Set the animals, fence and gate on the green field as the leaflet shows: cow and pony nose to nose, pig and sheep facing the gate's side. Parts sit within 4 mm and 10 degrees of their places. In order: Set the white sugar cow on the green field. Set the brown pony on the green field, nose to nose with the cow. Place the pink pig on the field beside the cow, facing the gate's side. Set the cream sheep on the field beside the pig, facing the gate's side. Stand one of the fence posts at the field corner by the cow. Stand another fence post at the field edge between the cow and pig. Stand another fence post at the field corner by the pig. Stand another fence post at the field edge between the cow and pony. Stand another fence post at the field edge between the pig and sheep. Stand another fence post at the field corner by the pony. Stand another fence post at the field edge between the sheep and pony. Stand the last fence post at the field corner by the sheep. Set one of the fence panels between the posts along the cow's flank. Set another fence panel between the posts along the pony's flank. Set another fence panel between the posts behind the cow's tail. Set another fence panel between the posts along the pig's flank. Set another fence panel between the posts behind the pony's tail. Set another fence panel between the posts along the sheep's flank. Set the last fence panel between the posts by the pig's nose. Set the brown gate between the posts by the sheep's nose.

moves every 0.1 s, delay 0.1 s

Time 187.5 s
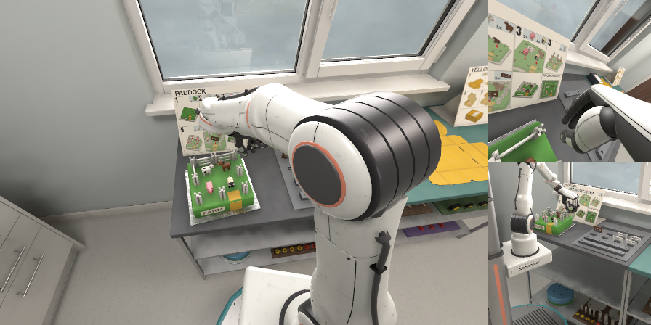C549 R510647391504600502567496575011t521551677i533582678m509583678r486558593l469556584e530535280

R551505515501485500500l501500501
R551505515501484501500
R552505515501484501500
R552505515501485500500
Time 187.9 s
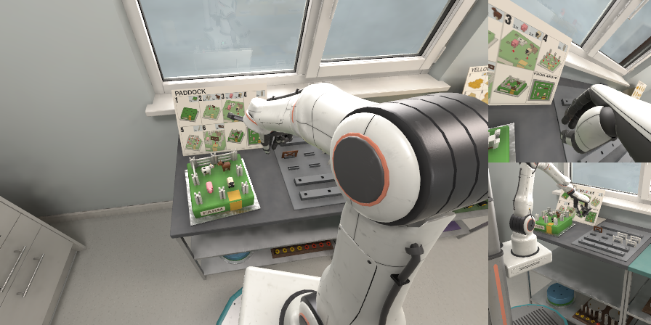C549 R532650398502600502547497588011t521551677i533582678m509583678r486558594l470556585e538533278

R551505515500485500500
R542504512500488500500
R534503510501491500500
R530501509502491500500
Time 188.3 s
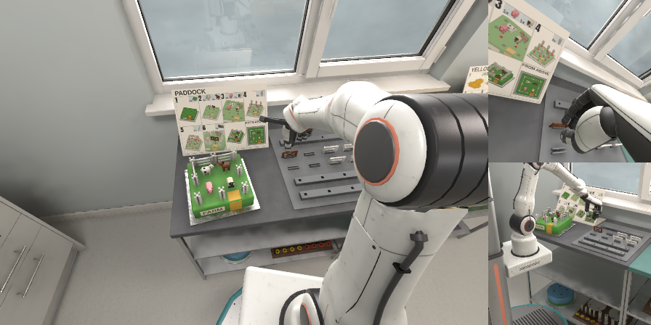C549 R550653404501600501529499596011t521551677i533582678m509583678r486558594l470556585e544534282

R529502508501492500500
R528502508501493500500
R526502508501493500500
R526502507500493500500
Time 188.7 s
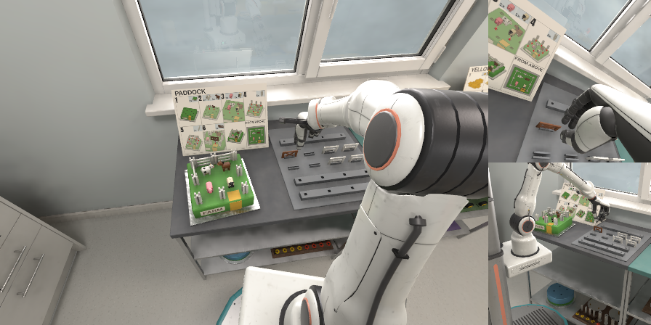C549 R562654407500600501516499599011t521551677i533582678m509583678r486558594l470556585e548536286

R527502507500492500500
R529503507500491500500
R530503508500491500500
R532503509500491500500
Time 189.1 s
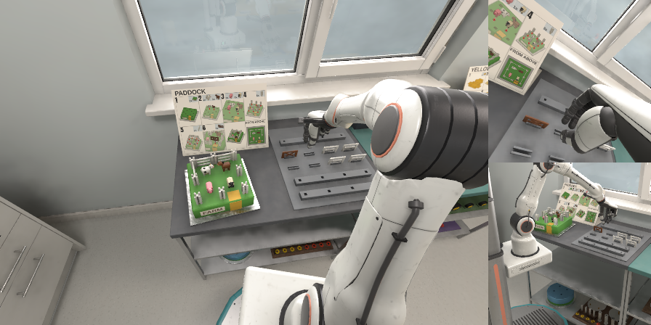C549 R573655411500600500505500600011t521551677i533582678m509583678r486558594l470556585e552538290

R539505511500490500500
R546506513500490500500
R548509514500491500500
R544511513501494500500
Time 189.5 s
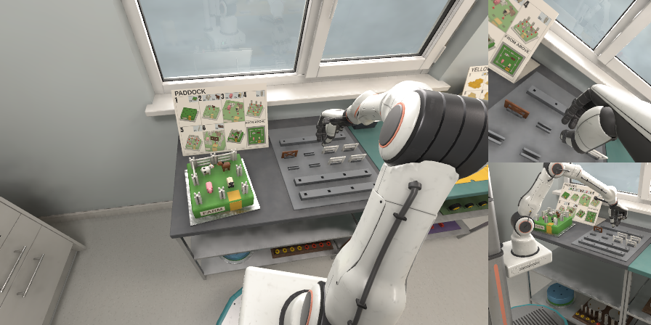C549 R590658416500600499490501599011t521551677i533582678m509583678r486558594l470556585e562545299

R532514509501497500500
R518514504
R507509501501500499500
hold
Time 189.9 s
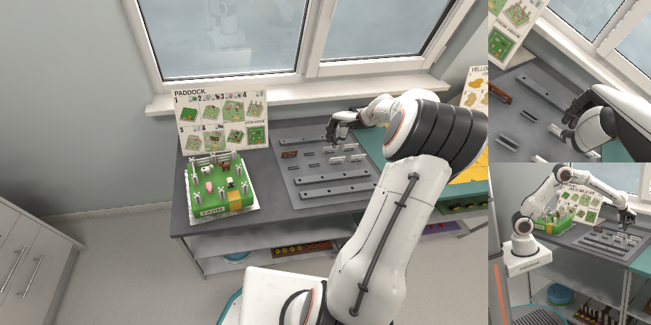C549 R602664420499600499485500599011t521551677i533582678m509583678r486558594l470556585e570554306

hold
hold
hold
hold
hold
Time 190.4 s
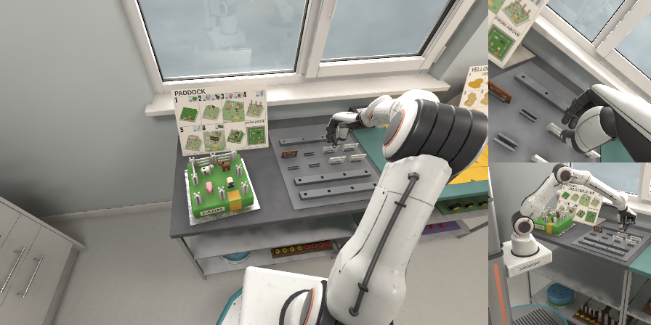C549 R602664420500600500485500599011t521551677i533582678m509583678r486558594l470556585e570553306

R498499500
hold
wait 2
Rt500494500i500506500m500505500
Rt500489500i500511500m500511500
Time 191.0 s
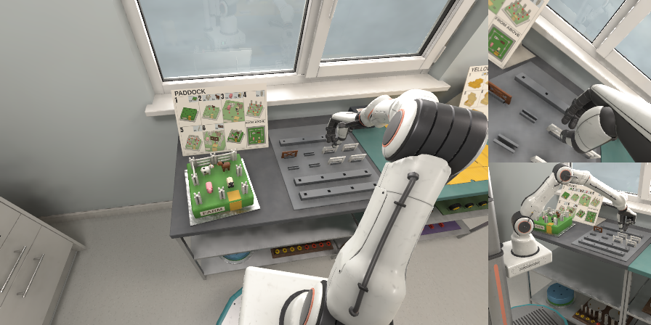C549 R602664420500600500485500599011t521551677i533582678m509583678r486558594l470556585e570553306

hold
hold
hold
hold
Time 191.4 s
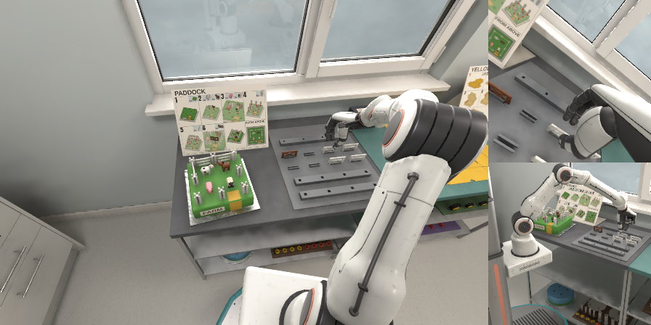C549 R602664420500600500485500599032t521540677i533593678m509593678r486558594l470556585e570553306

hold
hold
R500507499t500503500i500498500m500497500
R501516499t500506500i500495500m500495500
R501520499m500495500
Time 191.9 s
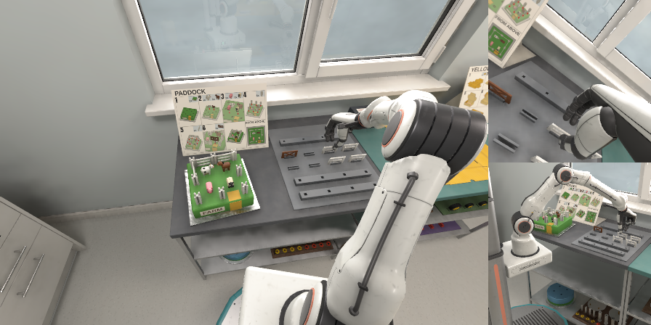C549 R602668420500600500485500599028t521542677i533591678m509591678r486558594l470556585e571555307

R501516500t500505500i500495500m500495500
R500509499t500504500i500495500m500495500
Rt500504500i500495500m500495500
Rt500504500i500495500m500494500
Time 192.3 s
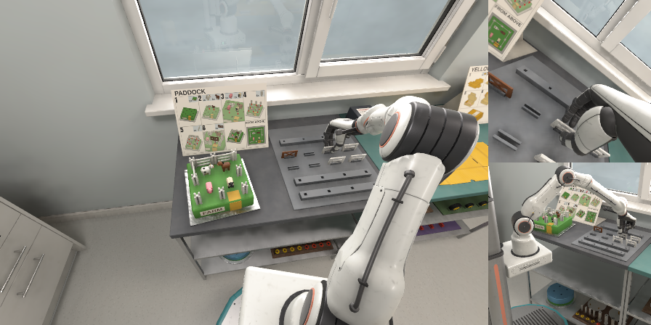C549 R602673420500600500485500599017t521548677i533585678m509585678r486558594l470556585e572557309

Rt500504500i500495500m500494500
Rt500504500i500495500m500494500
Rt500505500i500495500m500494500
Rt500505500i500495500m500494500
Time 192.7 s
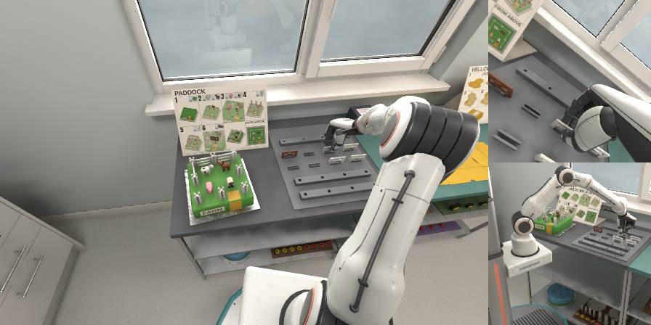C549 R602673420500600500485500599004t521553677i533579678m509577678r486558594l470556585e572556309

Rt500505500i500495500
R499498499t500502499i500499499m499498499
R499492499t501506498i499498499m499497498r500500498l500500498
R499483499t501510496i499497498m499495497r500500496l501500496
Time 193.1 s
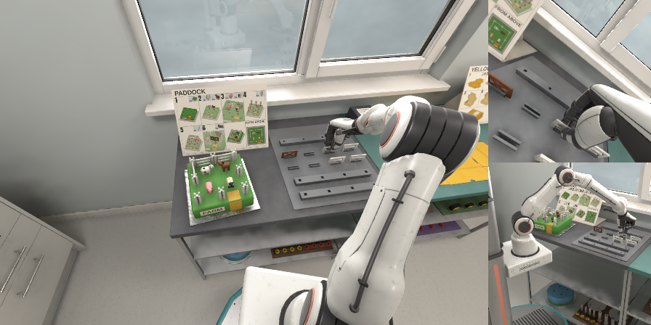C549 R602672420500600500485500599001t521554677i534576678m509575679r486558594l470556585e572556309

R496472497r500500496
R489465494t501510497i499495498m500494497r500500496l501501496
R476468488500502500500r500500496l501501496
R462476482500505500500r500500496
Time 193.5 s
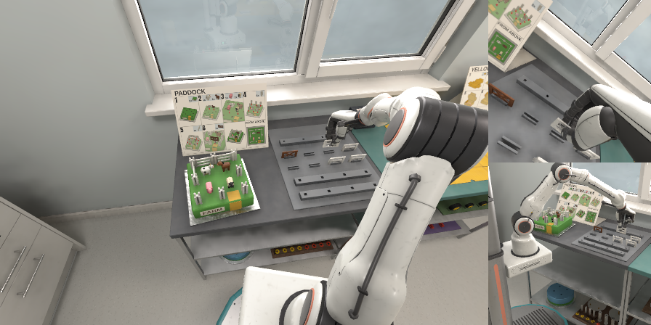C549 R597659418500600501486499599000t521556676i533576678m509575678r486557588l470557579e566548302

R455484479500508499500r500501496l500501497
R454488479500510499500r500501496l500501497
R460492481500510499500
R467493485500509499500r499501496l500501497
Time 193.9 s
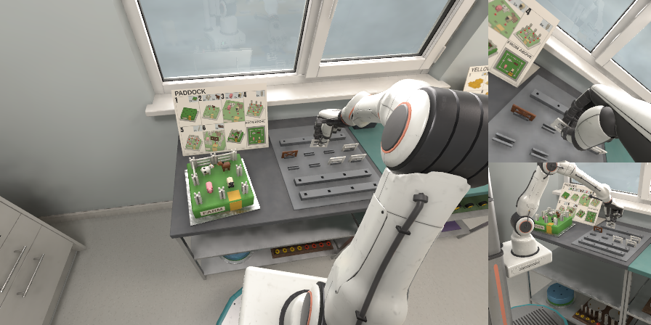C549 R581654410501600502499498600000t521556676i533576678m509575678r486558584l470558575e557540292

R471494486499509500500
R473495487499508500500
R475495488500508499500r500502498l500501499
R475495488500508499500
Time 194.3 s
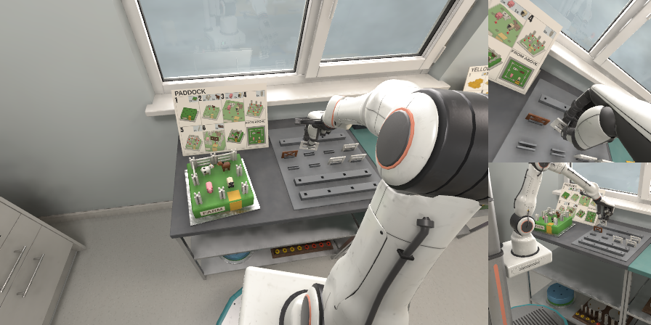C549 R567651404503600502514498599000t521556676i533576678m509575678r486559580l469559573e549535282

R475494488500508500500
R475495488499508500500
R474495487499508499500
R472495487500509499500
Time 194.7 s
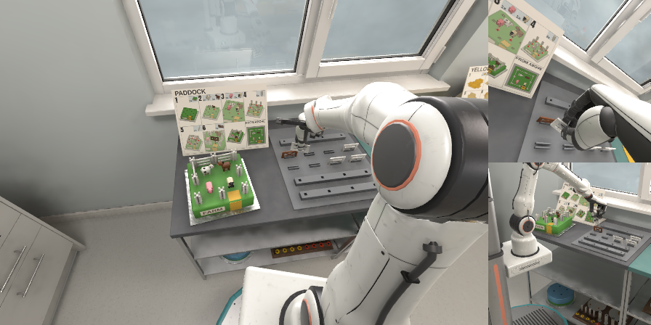C549 R556649399504600501527497596000t521556676i533576678m509575678r486560579l469560572e544532276

R469494485500510499500
R462492482499513499500
R456491479499515498500
R453491478499516498500
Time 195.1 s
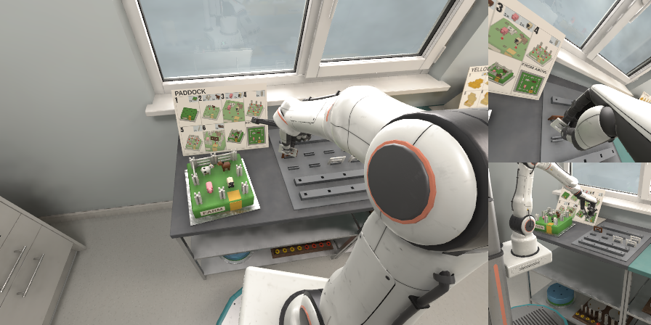C549 R540646392507600501545496589000t521556676i533576678m509575678r486560579l469560572e540531270

R453492478499516498500
R453491478498516499500
R453492478498515499500
R452492478498515499500
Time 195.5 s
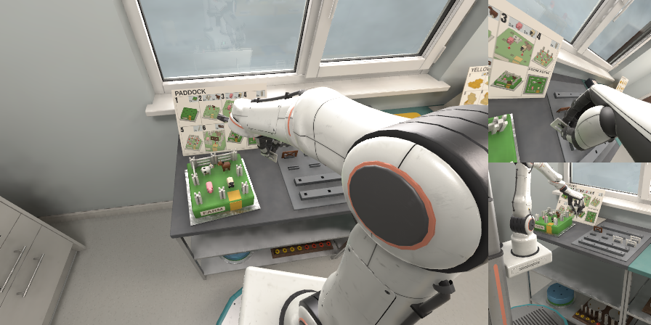C549 R522642384510600501563493578000t521556676i533576678m509575678r486560579l469560572e536531270

R452493478497516499500
R453493478497516499500
R453492477497516499500
R454492477496516499500
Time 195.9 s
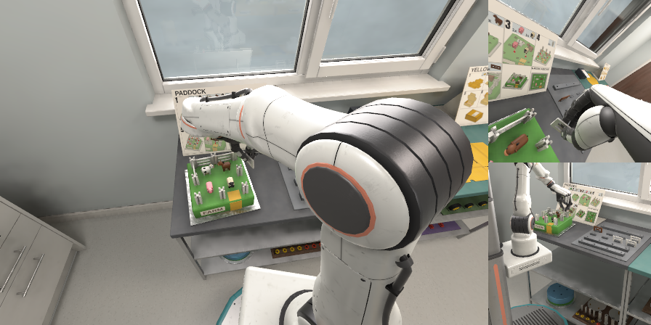C549 R499638373513599498581491558000t521556676i533576678m509575678r486560579l469560572e525535276

R454493478496516500500
R453493478497515500500
R453492478497514500500
R453493477496513500500
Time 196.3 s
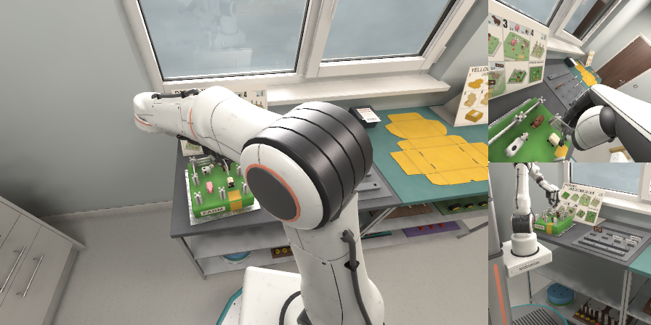C549 R478634363513599493592490537000t521556676i533576678m509575678r486560579l469560572e512541282

R455497478496510500500
R456504479497507500500
R464511482498505501500
R478516488
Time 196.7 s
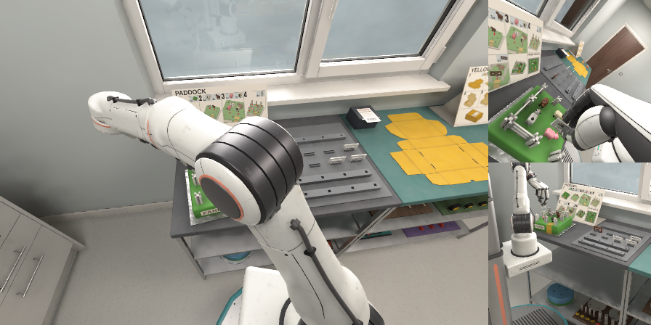C549 R461634356513599490596490527000t521556676i533576678m509575678r486560579l469560572e502547285

R491516494
R498509497
R500502499
hold
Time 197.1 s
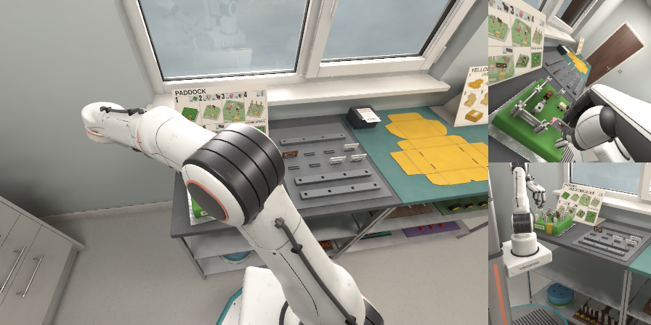C549 R457639353512599489596491526000t521556676i533576678m509575678r486560579l469560572e498550286

hold
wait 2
R502499499
hold
hold
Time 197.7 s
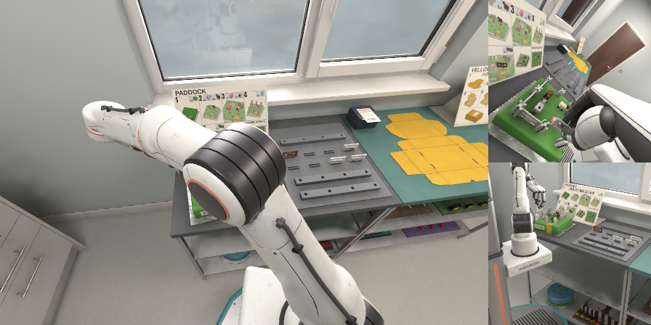C549 R457639353512599488596491526000t521556676i533576678m509575678r486561579l469560572e498550286

hold
hold
Rt500509497r499501500
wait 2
R502503500499497500500
R503507501498493501500
R503508500499495501500
R501507500
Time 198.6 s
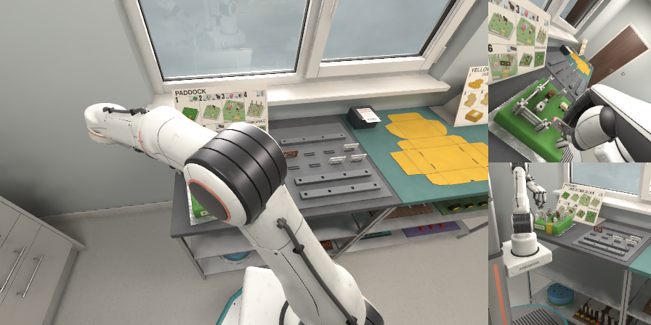C549 R458641354512598487595493532000t521556676i533576678m509575678r485561580l469560572e499549286

R500506501
R500504502
R501504501
R501504500
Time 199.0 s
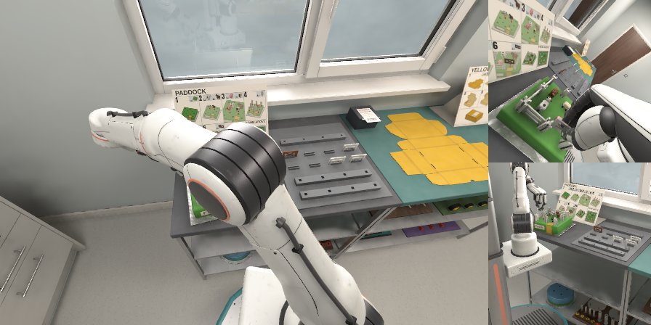C549 R457644354512598487594492532000t521556676i533576678m509575678r485561580l469560572e498550287

R501506498503500501500
R502507496505500502500
R502510494508500502500
R502514493509500503500
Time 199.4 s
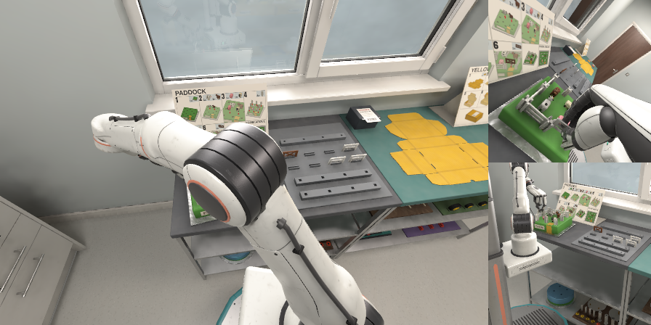C549 R458647354511599491595492532000t521556676i533576678m509575678r485561580l469560572e498549286

R502516495507500502500
R502514497
R501511499501500500500
R501506500
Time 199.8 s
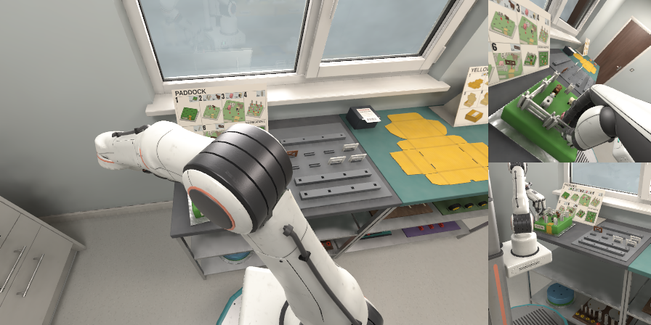C549 R458654353509600501595491531000t521556676i533576678m509575678r485561580l469560572e499548283

R501502500
hold
R501500499
hold
hold
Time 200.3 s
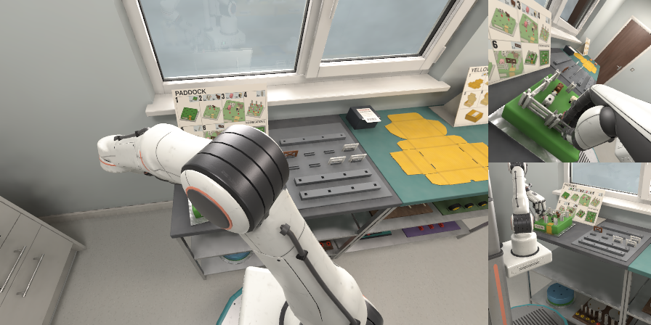C549 R458656353509600501595491531000t521556676i533576678m509575678r485561580l469560572e498548284

hold
R501499500t500505499i500498500m500497499
R501498500t500499500i500499500m500499500
Ri500501500m500501500
R501496499t500499500i500502500m500502500
R501487499t500499500i500503500m500503500
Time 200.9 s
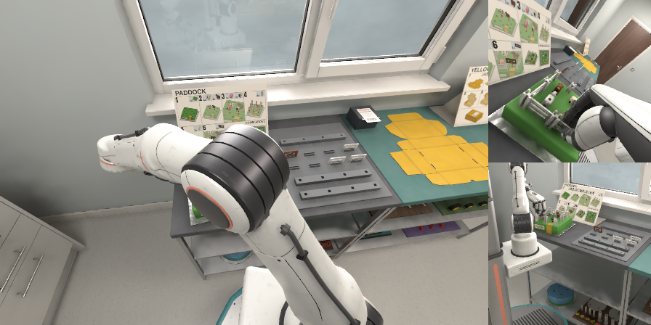C549 R458655353509600501595491531001t521554677i533577678m509576678r485561580l469560572e498548283

R502478500t500497500i500503500m500503500
R509470503500499500500t500495500i500504500m500507500r500499502l501497503
R520467506i500504500r500497509l500498504
R534478510500496500500t500499500r500499507l501497508
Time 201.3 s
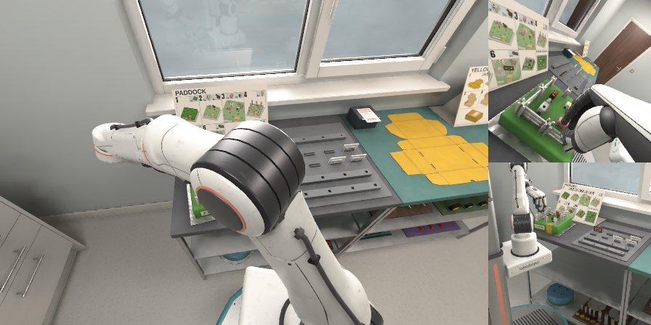C549 R462643354508600501594492532011t521550677i533582678m509583678r486559583l469557575e505544281

R545493514500493500500r500499504l500500505
R549502516500491500500r500500503l501499503
R549504516500489500500r500500503l501500502
R549506515500486500500r500500503l501500502
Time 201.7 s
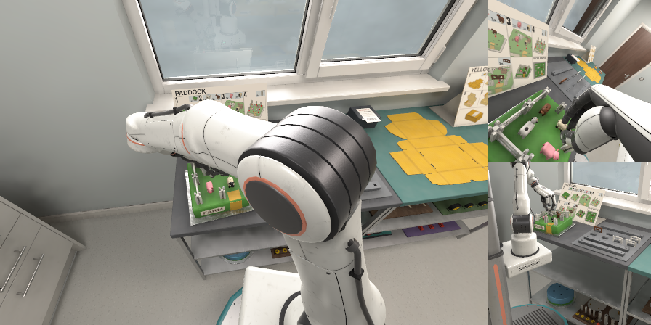C549 R479642360507600501590493542012t521550677i533583678m510584678r486558588l469556580e515538278

R550506515501485500500r500500503l501500502
R551506515501484501500r500500503l500500503
R550506516500484501500
R550506516501484500500r500499502l501499502
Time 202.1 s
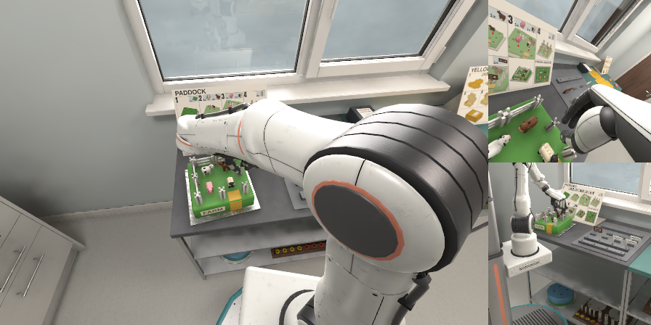C549 R501645368505600502578495563012t521550677i533583678m510584678r486558592l469556583e528533271

R549506515501484500500
R550506515501485500500
R551506516501485500500
R550506516501484500500
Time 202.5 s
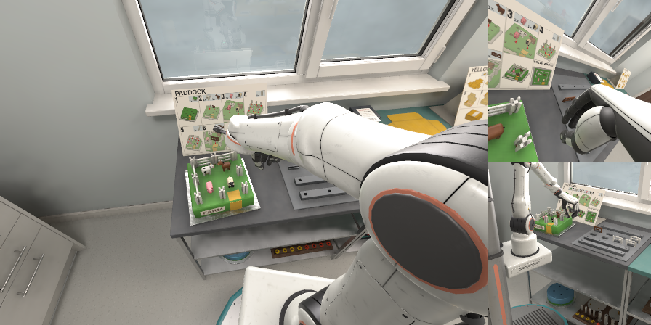C549 R522648375503600502560497580012t521550677i533583678m510584678r486557594l470555585e538530264

R550505515501484500500
R550505516501484500500
R548506515501485500500
R539504512501489500500
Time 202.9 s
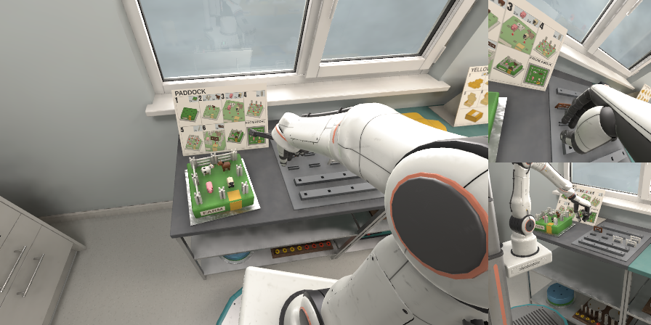C549 R543651382502600501539498592012t521550677i533583678m510584678r486557594l470555585e542530263

R529502509501492500500
R523501507502493500500
R523501507501494500500
R524501507501494499500
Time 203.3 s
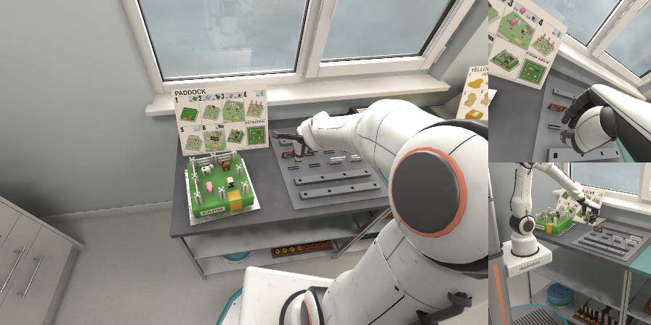C549 R555653386501600501526498597012t521550677i533583678m510584678r486557594l470555585e544530267

R522501507501494499500
R520502506500494500500
R520502505500494500500
R520502505500494500500
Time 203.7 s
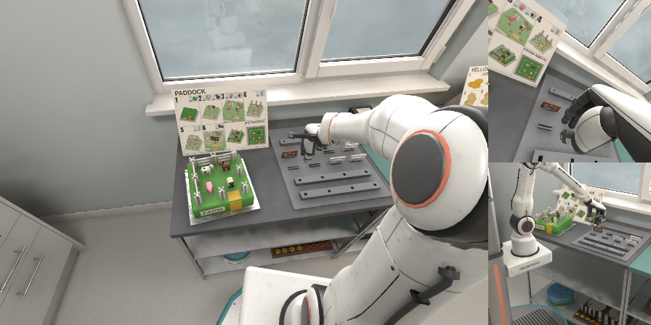C549 R565654390500600501515499599012t521550677i533583678m510584678r486557594l470555585e547532272

R521502506500494500500
R524503507500493500500
R527503508500492500500
R528503509500491500500
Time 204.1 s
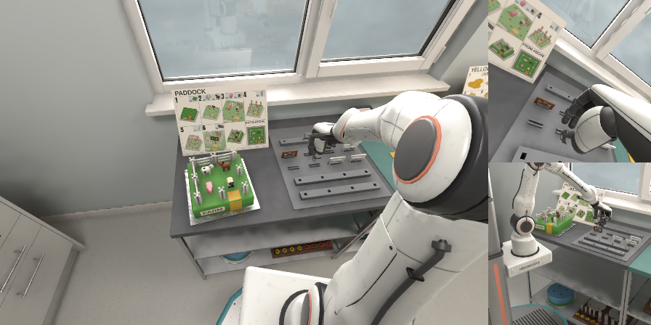C549 R576656393500600500504500600012t521550677i533583678m510584678r486557594l470555585e552534279

R534504511500490500500
R543505513500490500500
R547508514500491500500
R545511514500493500500
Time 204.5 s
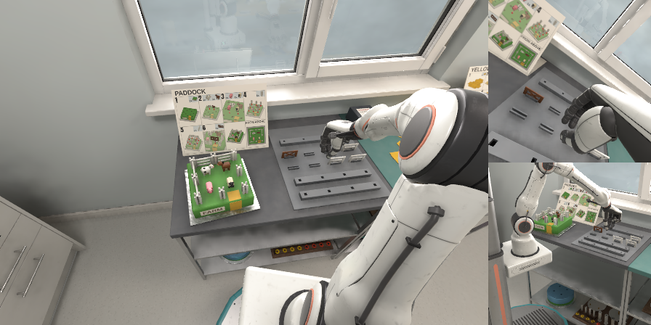C549 R591658398500600500490500600012t521550677i533583678m510584678r486557594l470555585e559538286

R534513511
R520514506501499499500
R509510502
R503504500
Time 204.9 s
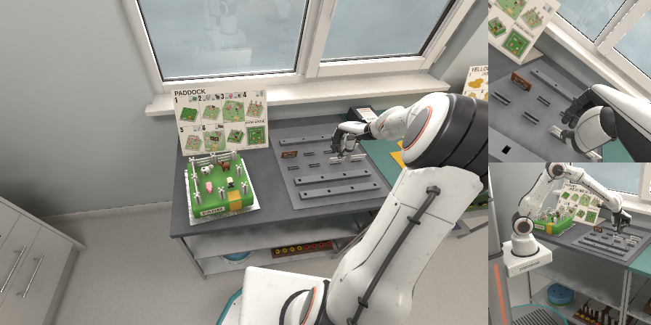C549 R603664403500600499485501599012t521550677i533583678m510584678r486557594l470555585e569545296

hold
hold
hold
R499499499
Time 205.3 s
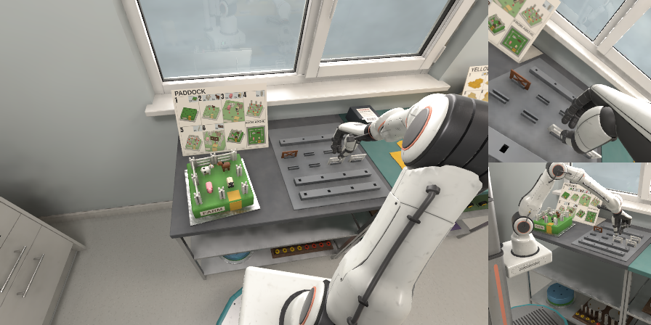C549 R604664403500600500485500599012t521550677i533583678m510584678r486557594l470555585e569545296

hold
R498499499
hold
hold
R499499499t500499500i500501500
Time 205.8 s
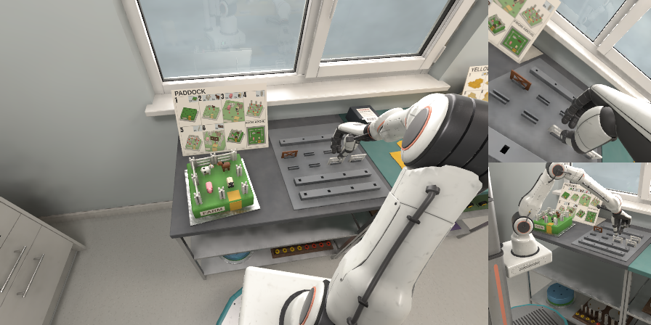C549 R603664403500600500485500599012t521550677i533583678m510584678r486557594l470555585e569545296

Rt500493500i500507500m499506499
Rt500489500i500510500m499510499
Rm500509500
hold
hold
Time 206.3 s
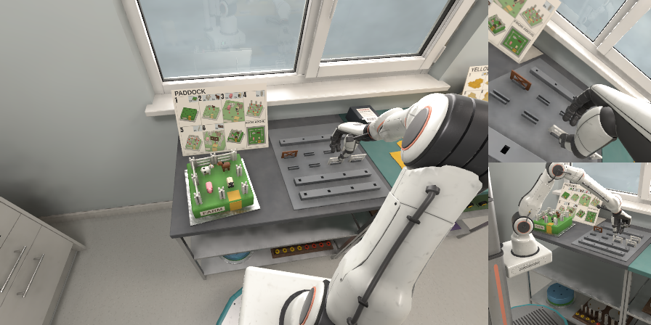C549 R603664403500600500485500599030t521541677i533592678m509593678r486557594l470555585e568545296

hold
hold
hold
R500508499t500504500i500496500m500496500
R501516500500499501500t500505500i500495500m500495500
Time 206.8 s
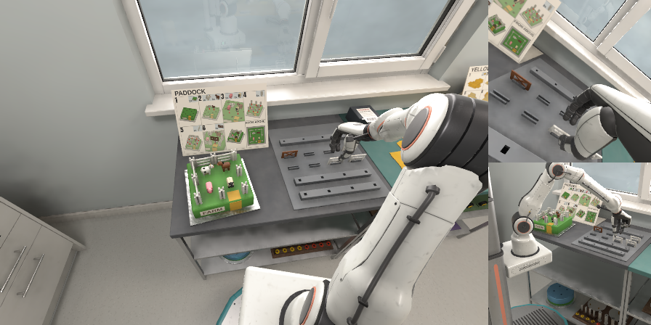C549 R603665403500600500485500599033t521539677i534593678m509594678r486557594l470555585e568545296

R501520500t500505500i500495500m500495500
R500517499t500504500i500495500m500495500
R499509499t500504500i500495500m500495500
R500502499t500504500i500495500m500495500
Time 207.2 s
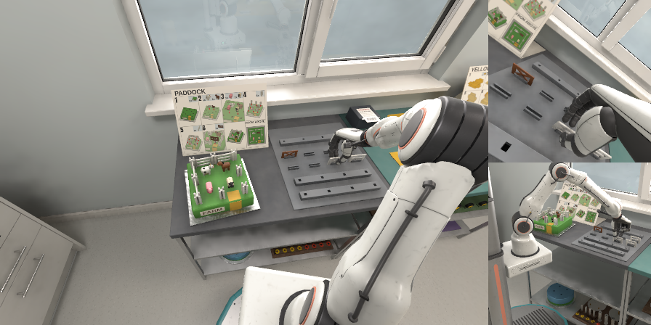C549 R603673403499600499484500599020t521545677i534586678m509587678r486557594l470555585e571548299

R500499499t500504500i500495500m500494500
Rt500504500i500495500m500494500
Rt500504500i500494500m500494500
Rt500504500i500494500m500494500
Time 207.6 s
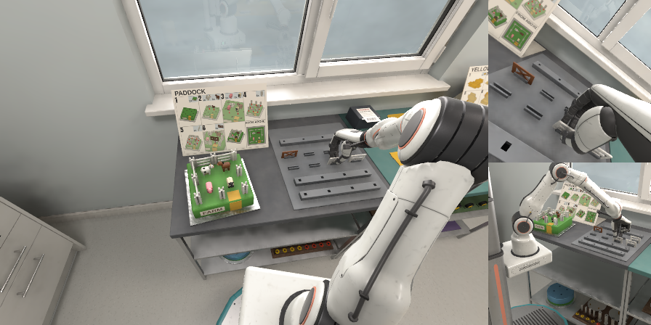C549 R603673403499600500484500599007t521551677i534579678m509579678r486557594l470555585e571548299

Rt500504500i500494500m500494500
Rt500504500
Rt500501499i500498499m500499499
Rt500505498i499497498m499498498r500500499l500500499
